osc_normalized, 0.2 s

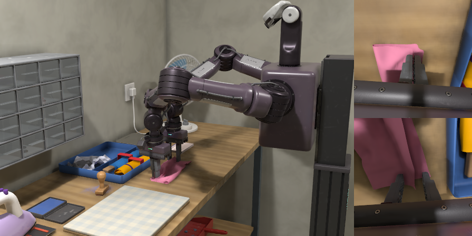R 504 -17 837, -1 0 -100, 99 -12 -1, 32. L 490 178 841, 0 -5 -100, 99 -15 0, 2. Base. Camera -156 1450 1405, 39 -89 -24, -92 -40 -1

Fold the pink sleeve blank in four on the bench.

[0.056, -0.005, 0.002, 0.003, -0.010, -0.001, 0.49, 0.000, 0.000, 0.000, 0.000, 0.000, 0.000, 0.95, 0.000, 0.000, 0.000]
